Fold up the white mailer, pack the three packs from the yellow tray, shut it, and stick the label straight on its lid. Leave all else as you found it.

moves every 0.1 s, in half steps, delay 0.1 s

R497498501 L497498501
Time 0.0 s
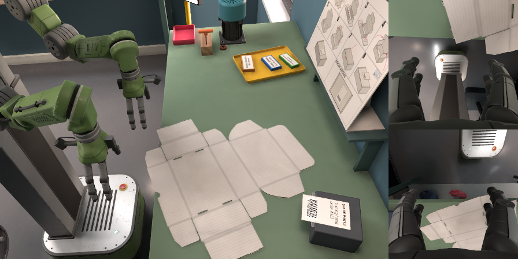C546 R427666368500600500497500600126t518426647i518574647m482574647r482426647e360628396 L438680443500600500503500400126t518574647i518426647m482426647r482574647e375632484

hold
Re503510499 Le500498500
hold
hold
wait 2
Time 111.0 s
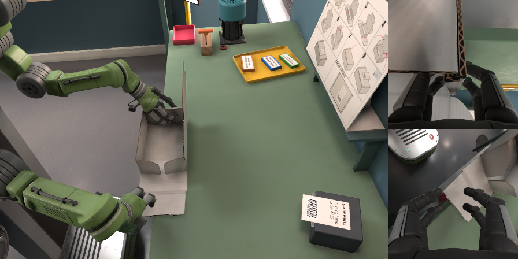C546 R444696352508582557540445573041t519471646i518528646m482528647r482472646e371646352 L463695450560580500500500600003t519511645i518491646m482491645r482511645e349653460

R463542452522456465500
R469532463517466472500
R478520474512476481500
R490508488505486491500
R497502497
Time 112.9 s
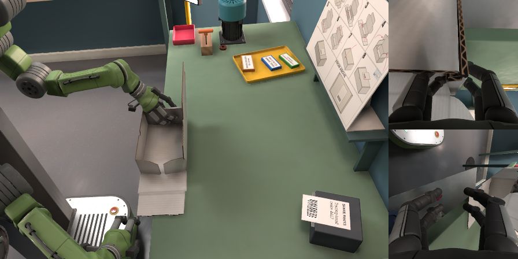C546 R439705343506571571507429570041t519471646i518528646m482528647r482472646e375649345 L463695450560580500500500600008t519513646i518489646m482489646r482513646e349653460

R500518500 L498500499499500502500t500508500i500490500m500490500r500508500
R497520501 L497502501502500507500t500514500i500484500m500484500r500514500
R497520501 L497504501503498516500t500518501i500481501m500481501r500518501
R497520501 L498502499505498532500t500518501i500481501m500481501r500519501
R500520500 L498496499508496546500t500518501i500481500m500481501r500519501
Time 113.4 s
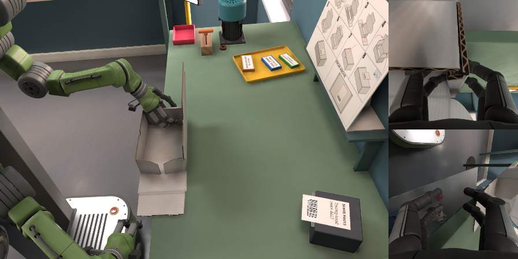C546 R439710343506571571507429570041t519471646i518528646m482528647r482472646e375651345 L462697450552585501499499600042t519530646i518472647m482472646r482529646e355652459

R498520499 L500492500511496556500t500518500i500481500m500481500r500519500
R497520501 L500494500511496556500t500518500i500481500m500481500r500519500
R497520501 L500496500511496551500t500517500i500482500m500481500r500519500
R497520501 L498502499508496541500t500515500i500482499m500482499r500518499
R497520501 L497512501505498526500t500517499i500482499m500482499r500518499
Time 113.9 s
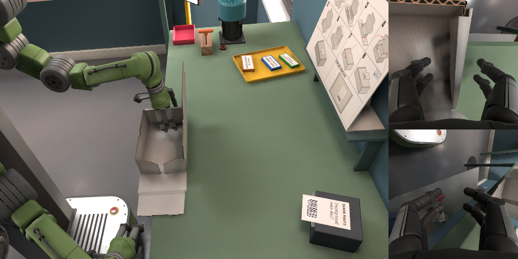C546 R439716343506571571507429570041t519471646i518528646m482528647r482472646e376653344 L461696450509599511498489599100t519559647i518443647m482443647r482558647e381642455

R499518504 L497522501501500513500t500511500i500486499m500486499
R498518510 L497524501t500507500m500492500r500507500
R498512516 L496526500t500503500i500495500
R500502523 L496526500i500494499
R502488524 L496526499i500494499
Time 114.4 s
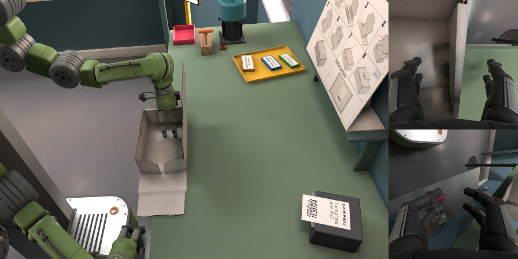C546 R438720345507571570507429570041t519471646i518528646m482528647r482472646e375654346 L461699451500600509499491600126t519574647i518429647m482426647r482574646e385641455

R502472518 Li500494498
R499458513 Lt500499500i500494498
R500452511
R500452511 Lm500504501
R499450513 Li500501501
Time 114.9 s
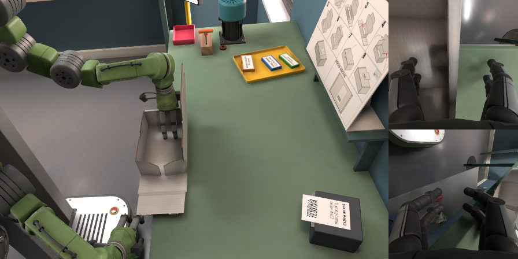C546 R439711349507571570507430571041t519471646i518528646m482527647r482472646e372652349 L462699450500600508499492600126t519574647i518422645m482423645r482574647e385641455

R500450517 Lm500505502
R500452523504498500500 Li500503502m500506503
R501454530511494500500 Li500504502m500507503
R503456537518492498500 Li500505502
R505456543522490498500m500502499 Li500506502m500508503
